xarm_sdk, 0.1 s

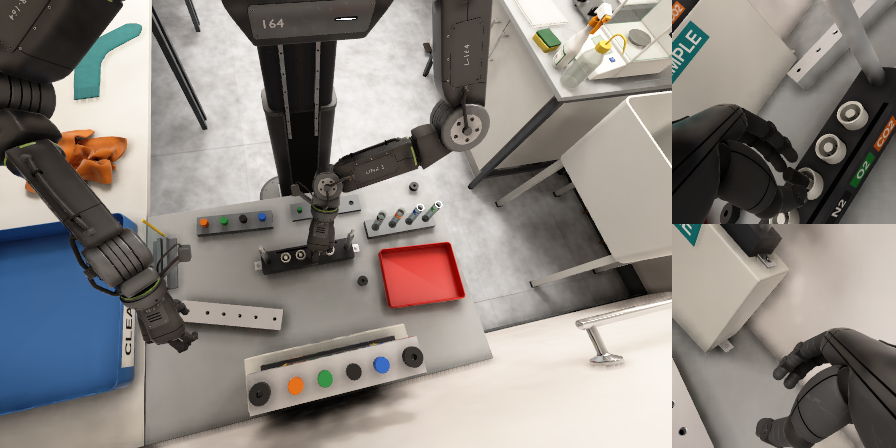R 511 -317 192, 0 0 -100, 99 17 0, 36, tips 12 15 104, 20 64 106, 6 64 105, -8 34 55, -18 33 50. L 369 -37 65, 7 -1 -100, -94 34 -7, 20, tips 12 -23 104, 20 -56 105, 5 -56 105, -9 -35 53, -19 -33 48. Base. Camera 591 -86 829, -34 14 -93, 20 98 8
right.set_servo_cartesian([511.4, -317.0, 191.7, 179.8, -0.2, 99.7])
right.set_gripper_position(381)
right.move_thumb(12.1, 15.0, 104.5)
right.move_index(20.0, 63.8, 105.8)
right.move_middle(5.6, 63.7, 105.2)
right.move_ring(-8.4, 33.9, 55.1)
right.move_little(-18.3, 32.8, 49.8)
left.set_servo_cartesian([368.8, -37.1, 65.0, -176.1, 1.1, -110.0])
left.set_gripper_position(213)
left.move_thumb(12.1, -23.0, 104.5)
left.move_index(20.0, -55.8, 105.3)
left.move_middle(5.0, -55.9, 105.4)
left.move_ring(-8.6, -34.6, 52.8)
left.move_little(-18.6, -33.3, 48.2)
base.move(0.0, 0.0, 0.0)

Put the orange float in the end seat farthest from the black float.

right.set_servo_cartesian([511.4, -317.1, 191.6, 179.8, -0.2, 99.7])
right.move_thumb(12.2, 15.0, 104.5)
right.move_middle(5.5, 63.3, 105.1)
right.move_ring(-8.4, 34.1, 55.1)
right.move_little(-18.1, 32.9, 49.3)
left.set_servo_cartesian([356.4, -29.4, 90.3, -176.1, 1.0, -110.0])
left.move_thumb(12.2, -22.8, 104.5)
left.move_middle(5.0, -55.3, 105.4)
left.move_ring(-8.6, -34.6, 54.0)
left.move_little(-18.0, -33.3, 49.4)
base.move(0.1, 0.0, 0.0)
